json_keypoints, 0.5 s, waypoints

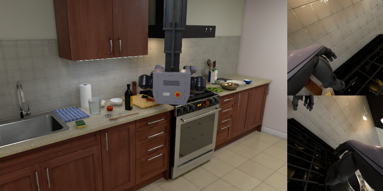R 755 -141 1130, 39 0 -92, 82 45 35, 78, tips 15 0 125, 25 93 125, 5 93 125, -15 94 122, -38 93 108. L 792 190 1133, 39 0 -92, -82 -46 -34, 77, tips 15 -1 124, 25 -93 125, 5 -93 125, -15 -93 122, -38 -93 108. Base. Camera -1765 -30 1660, 95 14 -28, 14 -99 0
{"right": {"points": [708.2, -141.0, 1240.2, 715.3, -163.5, 1112.7, 795.5, -118.9, 1147.0], "thumb": [15.1, 0.1, 124.6], "index": [24.7, 93.1, 125.1], "middle": [5.0, 93.1, 125.3], "ring": [-15.0, 93.7, 121.8], "little": [-37.7, 92.8, 107.7]}, "left": {"points": [745.5, 190.1, 1243.4, 751.9, 167.7, 1116.0, 831.8, 212.6, 1149.4], "thumb": [14.5, -0.7, 124.0], "index": [24.7, -93.1, 125.3], "middle": [5.0, -93.3, 124.9], "ring": [-14.9, -93.4, 122.0], "little": [-37.7, -92.8, 107.7]}, "base": [0.0, 0.0, 0.000]}

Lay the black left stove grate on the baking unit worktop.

{"right": {"points": [715.9, -64.2, 1070.7, 731.3, -129.7, 959.9, 796.1, -56.7, 969.1], "thumb": [15.2, 0.3, 123.9], "middle": [5.0, 93.0, 125.3], "ring": [-15.3, 93.1, 121.7], "little": [-37.9, 92.9, 108.0]}, "left": {"points": [758.0, 177.4, 1076.5, 767.0, 113.7, 964.1, 833.1, 185.0, 971.3], "thumb": [14.6, -0.8, 124.0], "index": [24.7, -93.3, 125.3], "middle": [5.0, -93.5, 124.9], "ring": [-15.0, -93.6, 122.0], "little": [-37.4, -93.1, 107.7]}, "base": [-0.1, 0.0, 0.000]}
